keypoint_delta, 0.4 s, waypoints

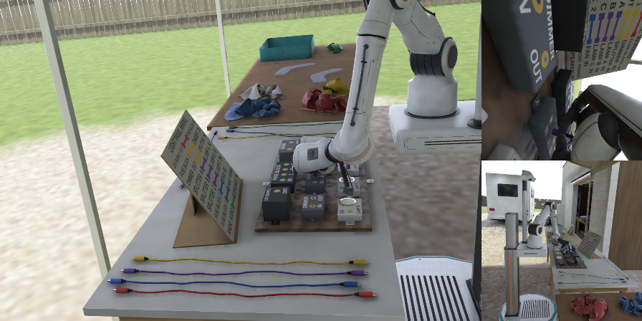R 169 633 1488, 23 55 81, -96 0 27, 0, tips 24 53 154, 26 80 155, 9 64 89, -14 61 80, -31 59 72. Base. Camera 687, -4 36 93, 99 11 0

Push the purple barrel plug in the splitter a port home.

R500501500504499499495499501t500494500i500506500m500500500r500500500l501500500
